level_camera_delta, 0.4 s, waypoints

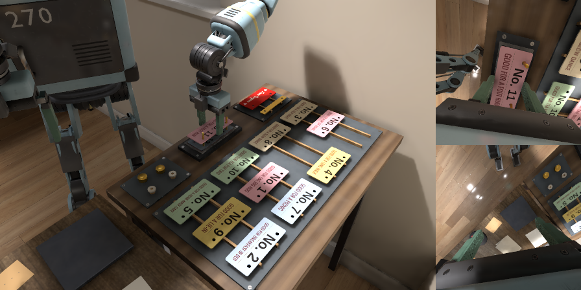R -358 372 461, 0 100 0, 95 0 32, 110. L -30 583 781, 0 100 0, 75 0 -66, 57. Base. Camera 627, -1 64 77, 100 2 0

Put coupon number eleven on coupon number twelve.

L500510500499500500494 B500500500
